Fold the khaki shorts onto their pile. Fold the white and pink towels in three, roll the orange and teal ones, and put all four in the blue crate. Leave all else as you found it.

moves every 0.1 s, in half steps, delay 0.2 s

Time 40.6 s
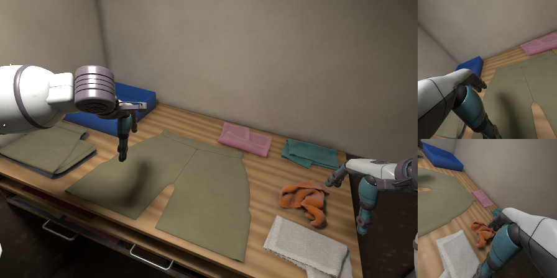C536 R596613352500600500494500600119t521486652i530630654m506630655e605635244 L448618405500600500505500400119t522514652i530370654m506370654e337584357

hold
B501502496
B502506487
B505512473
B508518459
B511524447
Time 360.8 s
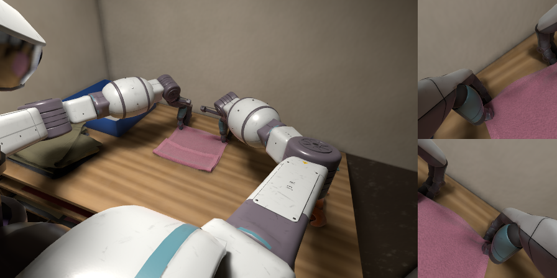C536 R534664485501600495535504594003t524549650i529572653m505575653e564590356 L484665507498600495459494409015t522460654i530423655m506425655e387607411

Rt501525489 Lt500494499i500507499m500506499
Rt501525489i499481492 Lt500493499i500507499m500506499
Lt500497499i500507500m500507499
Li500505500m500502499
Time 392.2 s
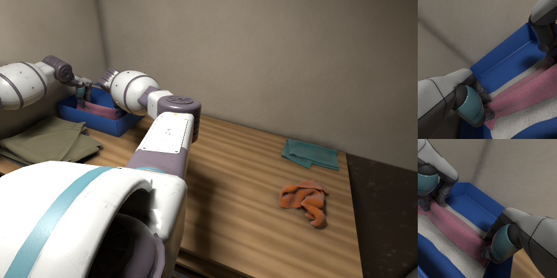C536 R410653512492599509511492599006t523539655i530565656m507565656e488588394 L362653526488599509478506403007t522463654i529436655m505436655e324603388

R502512503493500500500 L501508504492500503500
R505510507493500500500 L500510507492498503500
R503510508491498501500 L503510510492498503500t504459484
R504510509491500501500 L503508510492500503500
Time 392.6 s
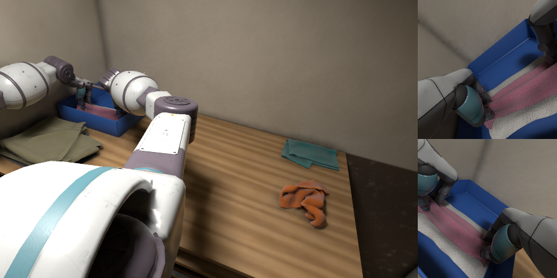C536 R410655512492600505511496599006t523538655i530565655m507565656e485589394 L362656526487599505478502402007t522463654i529436655m505436655e326602389

R506508508 L501506509494500502500
R505508507497500500500
L500504503498500501500
hold
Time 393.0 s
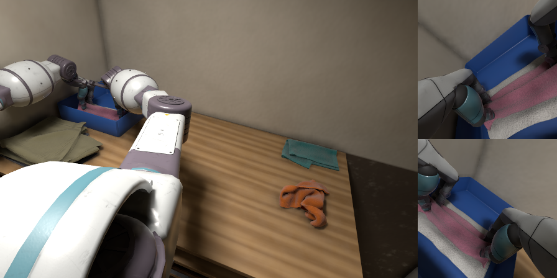C536 R410656513491600500511501599006t523538655i530564655m507564655e481589394 L363657527486599500479497402007t522464654i529436655m505436655e332601393

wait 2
L500504503
R504508502
R504510502 L500508503502500499500
R504512502502500499500 L498510501
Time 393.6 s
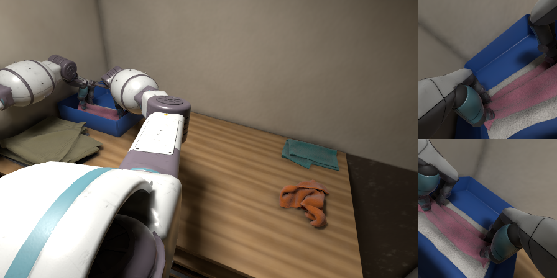C536 R410656513491600500511501599006t523538655i530564655m507564655e480589394 L363657527486599500479496402007t522464654i529436655m505436655e333600393

R503512500 L498510501503500500500
R504512502502500499500
hold
hold
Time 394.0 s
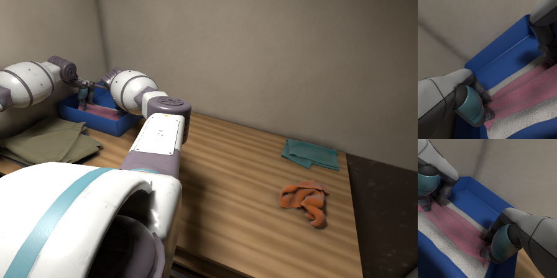C536 R410657513491600501511500599006t523538655i530564655m507564655e481589394 L363658527486599501479498402007t522464654i529436655m505436655e332601392

R502510503 L498508504
hold
hold
hold
R502504503t502539485i498478490m499489494 L497500502t503464487i499522490m501510494
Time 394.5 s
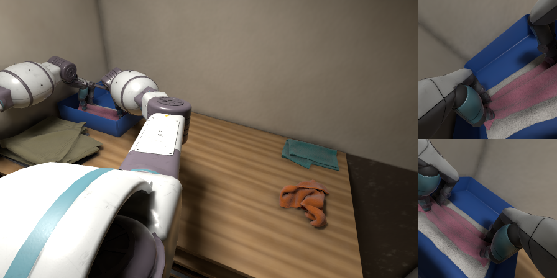C536 R410657513491600501511500599006t523538655i530564655m507564655e481590394 L363658527486599501479498402007t522464654i529436655m505436655e332601392

R502498503t500514495i500502499m498509499 L497494502t501486496i500499499m500490500
Rt498484499i500532502m499533500 Lt500515500i500470501m500465502e494490502
R504502502t498470499i499537500m501539500 L500500503t499529500i500457500m501460501
Rt498465498i498539497m502534499 Lt499533499i500461498m501467498
Rt499471497i498524496m501523497 Lt500525498
